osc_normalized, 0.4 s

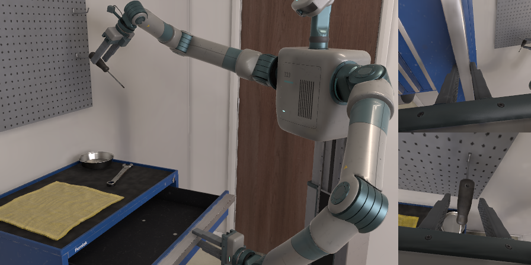R 642 -609 585, 40 -60 -69, -81 -58 4, 60. L 536 31 79, 31 -95 0, 0 0 100, 24. Camera 1065 1019 727, -46 -85 -27, -88 47 0

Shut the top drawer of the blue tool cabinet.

[-0.171, 0.264, 0.289, 0.000, 0.000, 0.000, 0.06, 0.064, -0.088, 0.001, 0.000, 0.000, 0.000, 1.00]
